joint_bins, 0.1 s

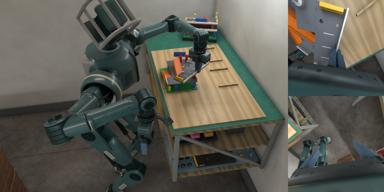R joints 27 108 -6 125 -64 98 -148, 287 -385 257, 0 0 -100, 0 -100 0, 110. L joints 91 48 -79 104 -86 101 -64, 451 208 183, 0 0 -100, 86 -51 0, 3. Torso joints 349. Base. Camera 446 -1041 1071, -18 73 -66, 98 21 -4

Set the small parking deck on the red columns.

128 128 128 128 128 128 128 255 129 136 129 132 129 129 141 0 128 128 128 128
